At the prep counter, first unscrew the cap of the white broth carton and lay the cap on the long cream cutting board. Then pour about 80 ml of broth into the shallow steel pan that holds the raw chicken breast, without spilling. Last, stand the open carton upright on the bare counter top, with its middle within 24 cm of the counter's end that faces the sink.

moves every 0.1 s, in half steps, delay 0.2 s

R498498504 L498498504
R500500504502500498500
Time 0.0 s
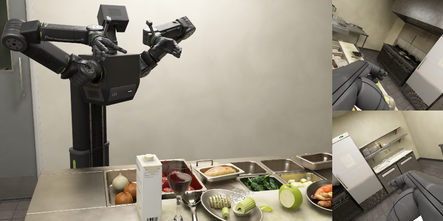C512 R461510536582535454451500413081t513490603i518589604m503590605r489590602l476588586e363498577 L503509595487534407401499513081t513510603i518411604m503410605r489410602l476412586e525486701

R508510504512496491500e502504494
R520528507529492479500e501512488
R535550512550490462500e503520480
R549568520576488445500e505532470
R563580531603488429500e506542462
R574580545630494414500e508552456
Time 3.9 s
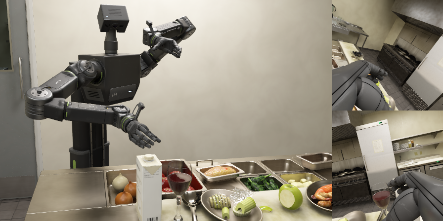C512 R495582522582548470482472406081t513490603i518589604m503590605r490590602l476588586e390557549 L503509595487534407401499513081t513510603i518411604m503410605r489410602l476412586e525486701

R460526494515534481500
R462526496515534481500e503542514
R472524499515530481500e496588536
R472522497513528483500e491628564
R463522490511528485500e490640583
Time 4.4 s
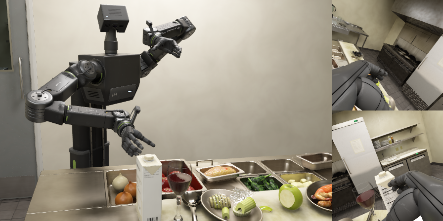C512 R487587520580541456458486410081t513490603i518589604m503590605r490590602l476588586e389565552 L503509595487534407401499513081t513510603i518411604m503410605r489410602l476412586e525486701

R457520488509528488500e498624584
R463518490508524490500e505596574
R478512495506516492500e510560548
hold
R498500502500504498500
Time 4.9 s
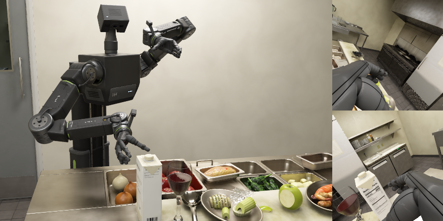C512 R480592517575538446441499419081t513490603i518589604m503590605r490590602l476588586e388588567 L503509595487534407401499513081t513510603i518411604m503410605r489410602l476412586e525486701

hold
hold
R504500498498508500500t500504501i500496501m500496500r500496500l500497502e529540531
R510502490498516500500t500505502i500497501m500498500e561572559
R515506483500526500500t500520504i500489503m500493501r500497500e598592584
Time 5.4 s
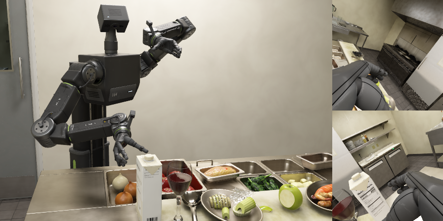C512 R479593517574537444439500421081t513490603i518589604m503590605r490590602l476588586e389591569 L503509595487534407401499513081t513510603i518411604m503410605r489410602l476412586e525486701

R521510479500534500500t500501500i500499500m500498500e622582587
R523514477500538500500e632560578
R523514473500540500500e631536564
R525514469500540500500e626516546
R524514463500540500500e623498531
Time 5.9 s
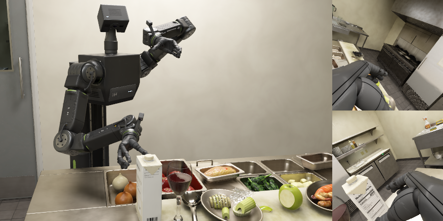C512 R483595511557538427421500438076t513495605i518581607m503585605r490586602l476585587e414607586 L503509595487534407401499513081t513510603i518411604m503410605r489410602l476412586e525486701

R528514449498540500500e625482514
R529516435498538500500e624464500
R529516431500532500500e612454489
R523514437500524500500e591450482
R516510449500518500500e567454479
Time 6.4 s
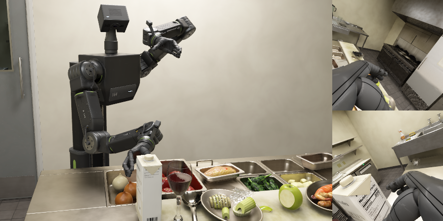C512 R488599499536537414408500461077t513494604i518581607m503585605r490586602l476585587e440603590 L503509595487534407401499513081t513510603i518411604m503410605r489410602l476412586e525486701

R510504463500512500500e549462480
R505500480500508500500i500504498
Ri500505498
R500498500i500505498
Ri500505497
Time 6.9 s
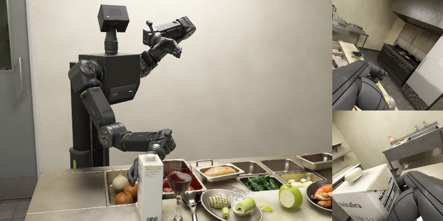C512 R491601490525538411404500472078t513493604i517582606m503585605r490586602l476585587e450596587 L503509595487534407401499513081t513510603i518411604m503410605r489410602l476412586e525486701

Ri501505497
Ri501505497
Ri501505497
R498498500i500503498
R496498500i500501499
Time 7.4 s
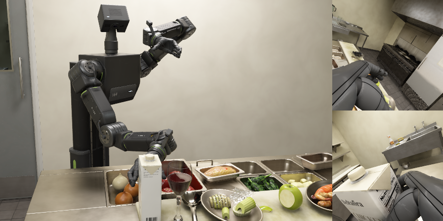C512 R492601490525538411404500473079t513493604i518585606m503585605r490586602l476585587e450596587 L503509595487534407401499513081t513510603i518411604m503410605r489410602l476412586e525486701

Ri499500500
Ri500501500
hold
hold
Rt500502501m500498500r500498500l500498501
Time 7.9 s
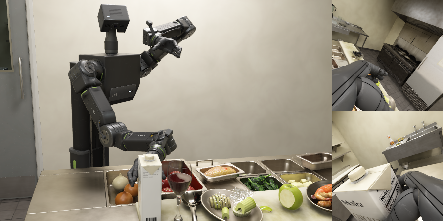C512 R491601489525538411404500473079t512493604i517585606m503585605r490586602l476585587e450596587 L503509595487534407401499513081t513510603i518411604m503410605r489410602l476412586e525486701

Ri500495500m500492500r500492500l500494503
Rt500501500i500490500m500488500r500488500l500491504
Ri500501500m500488500r500488500l500490503
Rt500511502i500500501m500501500r500499500l500499500
Rt501526502i500492501m500500499
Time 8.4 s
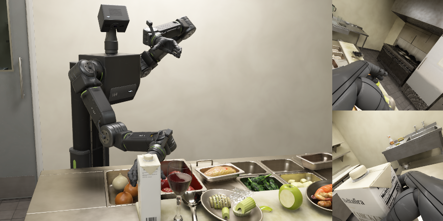C512 R491601489525538411404500473070t512494605i518578606m503575605r490576602l476577591e450596587 L503509595487534407401499513081t513510603i518411604m503410605r489410602l476412586e525486701

Rt502539499i499481501m500495499
Rt502532498i499482501
Rt501528495i500482499m500489499r500498500l500498501
hold
hold
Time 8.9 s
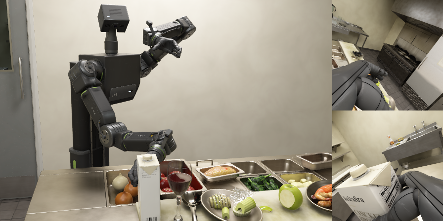C512 R491601489525538411404500473055t513508607i517577607m503575605r490577602l476578590e450596587 L503509595487534407401499513081t513510603i518411604m503410605r489410602l476412586e525486701

hold
hold
hold
hold
hold
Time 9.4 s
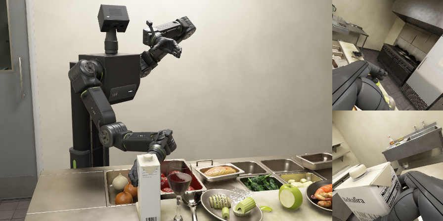C512 R491601489525538411404500473054t512508606i518575606m503574605r490575602l476576591e450596587 L503509595487534407401499513081t513510603i518411604m503410605r489410602l476412586e525486701

hold
hold
R496486506
R494474510
R491458516e509504516
R489452519t504528496r500495500e515502523
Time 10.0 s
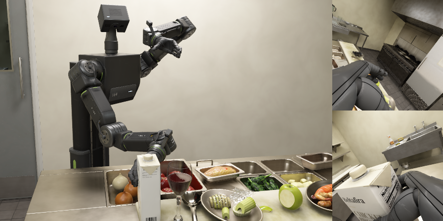C512 R491600490525538411404500473054t511508606i517575606m503575605r490575602l476576591e450596587 L503510595487534407401499513081t513510603i518411604m503410605r489410602l476412586e525486701

R491462516e515500519
hold
hold
hold
hold
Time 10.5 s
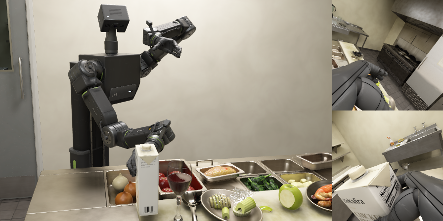C512 R490593492525538411404500473054t512508606i517575606m503574605r489574602l476576591e452597591 L503509595487534407401499513081t513510603i518411604m503410605r489410602l476412586e525486701

R495490516498494500500 L513512511500504500500
R489482531498486500500 L527526521500510500500
R482472551500476500500 L547542530500514500500
R479464567500470500500 L558552537500518500500
R480460581498462500500 L564560541500520498500
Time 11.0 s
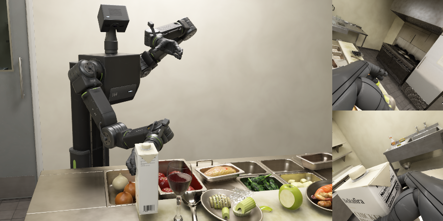C512 R489592495530538412405500468054t512508606i517575606m503574605r489574602l476576591e448601594 L506512596484535408401499517081t513510603i518411604m503410605r489410602l476412586e529490705

R484460593498458498500e434544551 L566562541500520498500
R499464602498456498500e434538547 L568562539500520498500
R519472607498456498500e438530537 L566562537500520500500
R541484610498460500500e454522536 L566562535500520500500
R557492610498462500500e463514528 L566562537502522500500
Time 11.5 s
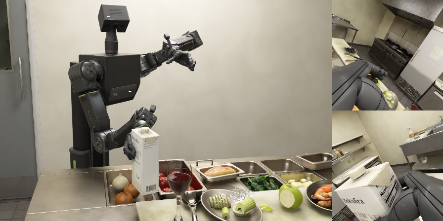C512 R487584514555537425419500441054t512508606i517575606m503574605r489574602l476576591e435610606 L520526605470535411405499532081t513510603i518411604m503410605r489410602l476412586e538507722

R565496609500462498500e473510527 L568562537502522498500
R567498609500462498500e479508523 L568560537500520498500
R565498609500462498500e481508517 L566560535500520500500
R565498609498462498500e485506517 L566562535502520500500
R563498609498462498500e487504521 L566562535502520500500
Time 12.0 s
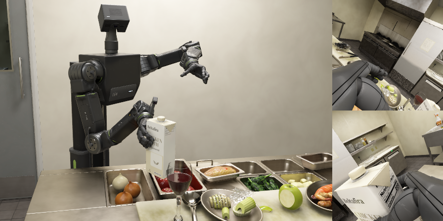C512 R501583539574537444440500420054t512508606i517575606m503574605r489574602l476576591e428613612 L535540613456535417412500547081t513510603i518411604m503410605r489410602l476412586e538518735

R561500609500460498500e491502524 L564560533500520498500
R559500611500458498500e486502505 L564560533500520498500
R555500612500458498500e483502487 L564562535502520498500
R551502614500456498500e485502485 L566562535502520498500
R549504614500456498500t504528496m500491500r500497500e490502494 L564560533502520498500
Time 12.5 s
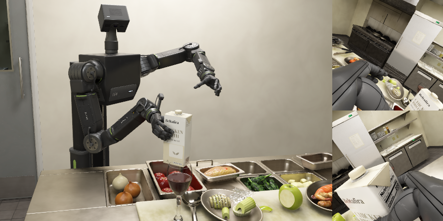C512 R515583565588535468466500406054t512508606i517575606m503574605r489574602l476576591e425613615 L550554621443535426420500560081t513510603i518411604m503410605r489410602l476412586e538518736

R547504616500454498500e494502502 L564560533502520498500
R545504616498454498500e498500502 L562562533502520500500
R545502618498452498500e502500500 L559566531502522500500
R545502618500452498500e509496478 L551570528500524498500
R545504616500452498500e516494461 L529576519500526498500
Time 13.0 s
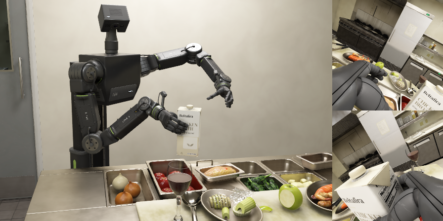C512 R526584591594534498498499400054t513508606i517575606m503574605r489574602l476576591e424614616 L565569629432537436431500573081t513510603i518411604m503410605r489410602l476412586e541522728

R543510612500454498500e522490447 L504578508500528498500
R536536598500458500500e517488431 L482570497502526500500
R528562581500466500500e505488436 L470556491500522500500
R514578547500478500500e488494458 L469540489500516500500
R503576522e479500483 L474526491500512500500
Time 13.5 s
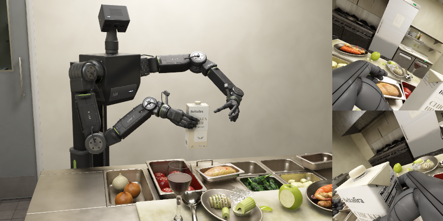C512 R536588617590534529531499405054t513507606i517575606m503574605r489574602l476576591e427612605 L569585632421537451448500585081t513510603i518411604m503410605r489410602l476412586e545533716

R498554506e484502495 L484512495
Rt502528495m501491499r500498500 L490504498
hold
hold
hold
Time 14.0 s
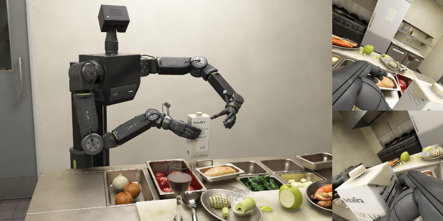C512 R537600622587534535538499407054t513508606i517575606m503574605r489574602l476576591e424612604 L565590631418537457453500589081t513510603i518411604m503410605r489410602l476412586e545536714

hold
R496498498
R496498496 L494498500
L492496498
R496498496
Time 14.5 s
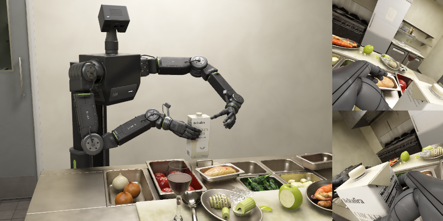C512 R537600622587534535538499407054t512507606i517575606m503574605r489574602l476576591e424612603 L565590631418537457453500588081t513510603i518411604m503410605r489410602l476412586e545536714

hold
hold
hold
R496512498 L478504493500506498500
R496526498498500498500 L457512486500510498500
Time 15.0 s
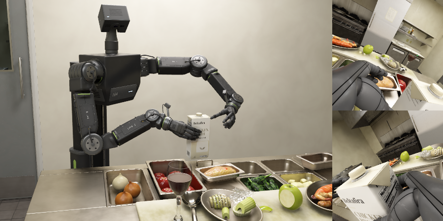C512 R537600621587534535538499407054t512507606i517575606m503574605r489574602l476576591e424612603 L564590631418537457453500588081t513510603i518411604m503410605r489410602l476412586e545535714

R496532496 L433520477500516500500
R496524496 L421524472500518500500
R496514498498500500500 L423524473500518500500
L433520477500516500500
L447514484500512500500
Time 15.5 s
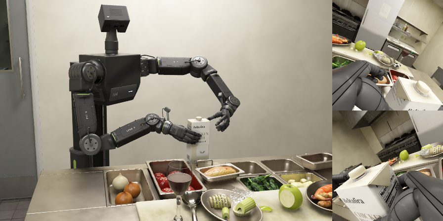C512 R537606621587534535538498407054t512507606i517575606m503574605r489574602l476576591e421613604 L553594627414537465462500593081t513510603i518411604m503410605r489410602l476412586e545537711

L461510488500508500500
L478504493500506500500
hold
hold
hold
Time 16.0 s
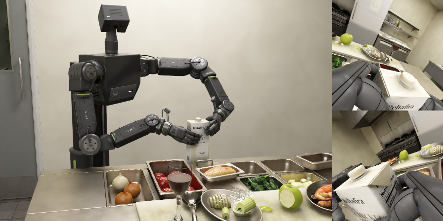C512 R537606621587534535538497408054t512507606i518574606m504574605r489574602l476576591e421613604 L544597624412537472469500595081t513510603i518410604m503410605r489410602l476412586e545538708

Lt500498501m500503500r500503500l500502501
Lt500492501m500508500r500508500l500506503
Lt500489501m500512500r500512500l500508504
Lt500488500m500512500r500512500
Lt500489500m500512500r500512500l500506503
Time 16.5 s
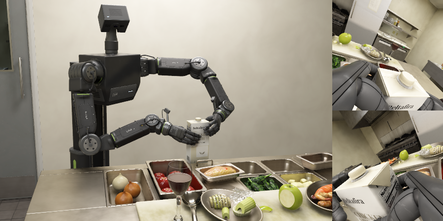C512 R537606621587534535538497408054t512507606i518574606m504574605r489574602l476576591e421613604 L544597624411537472470500595079t513505604i518410604m503416605r490416602l476416588e545538708

Lt500498500i500503501m500499500r500499500l500501500
Lt500489501i500509503m500501500
Lt501474498i499516504m500505500
Lt502464493i499521503m500509499r500501500
Lr500504500
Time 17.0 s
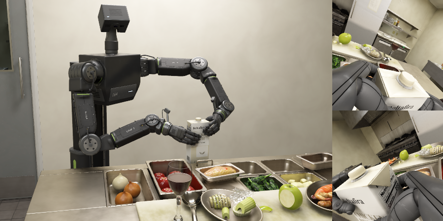C512 R537606621587534535538497408054t512507606i518574606m504574605r489574602l476576591e421613604 L544597624411537472470500595062t513493605i518414605m503424605r489422602l476421590e545538708

Lt503463489i500516501m500512498r500505500l500503502
Lt503463489i500510501m500513498r500505500
Lr500505500
hold
R498500500t502521498i499489500m499494500
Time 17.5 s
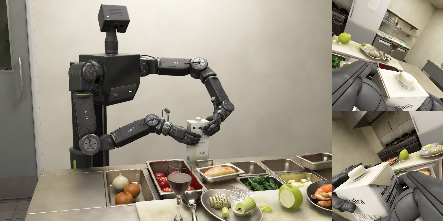C512 R537606621587534535539497408054t512507605i518574606m504574605r489574602l476576591e421613604 L544597624411537473471500596054t513491605i517423607m503425605r489425602l476423591e545538708

Rt501507500i500496500m500498500r500499500
Rt500499500i500501500m500501500r500501500
Rt500499500i500501500r500502500l500501500 Lt502465491i500509501l501501500
Rt500499500i500502500m500502500r500503500l500502499
Rt500499501i500502501m500503500r500503500l500503499
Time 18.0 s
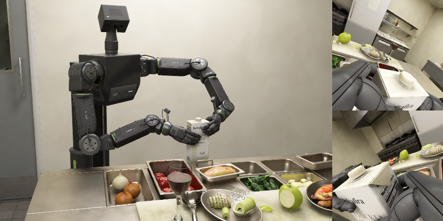C512 R537606621587534535538497408057t512505605i518575606m504575605r489574602l476576591e421613604 L544597624411537472470500595055t513491605i517423607m503425605r489425602l476423591e545538708

R498498500t500494500i500506500m500507500r500507500l500506497 Lt501466491i500508501m501512499l499499500
Rt500488498i500510498m500513500r500513500l500511495
Rt501487497i500510497
Ri500509497 Ll501502501
Rt501496499i500505498
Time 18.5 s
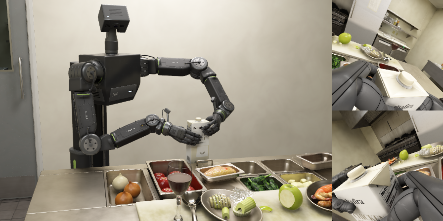C512 R537606621587534535538497408077t512496605i518585605m504586606r489586603l477584588e421613604 L544597624411537472470500595055t513491605i517423607m503425605r489425602l476423591e545538708

Ri499500500l500501499
Ri500498501
hold
L496498500
hold
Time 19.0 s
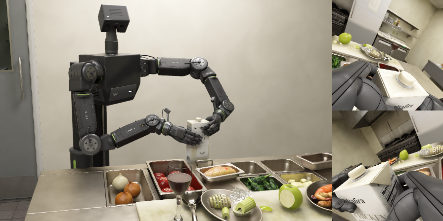C512 R537606621587534535538497407081t513490603i518590604m504589605r489589602l477585587e421613604 L544597624411537472470500595055t513491605i517423607m503425605r489425602l477424591e545538708

Ri500499500
Lt501465491i500508501l499500500
hold
hold
hold
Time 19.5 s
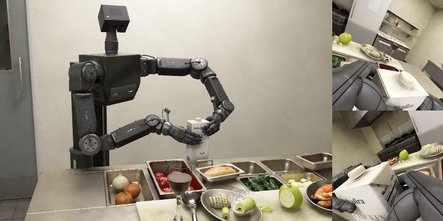C512 R537606621587534535538497407081t513490603i518589604m504589605r489589602l477585587e421613604 L544597624412537472470500595055t513491605i518423607m503425605r489425602l476424591e545538708

hold
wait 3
L496500500
R494498498 L496502500
R474492493 L496504500
R451486484e463496476 L496506498
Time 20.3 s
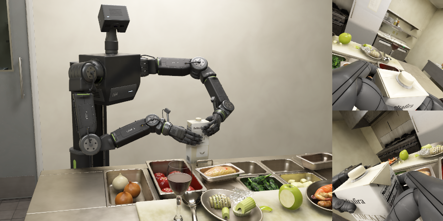C512 R537606621587534535538497407081t513490603i518589604m504589605r489589602l477586587e421613604 L544597624411537472470500595055t513491605i518423607m503425605r489425602l476424591e545538708

R425474477498498502500e442492459
R413464472496496504500e436486447
R431452477488490511500e463480436
R457444484481484517500 L496504500t499464491r501505500l501500500
R486440493477480521500
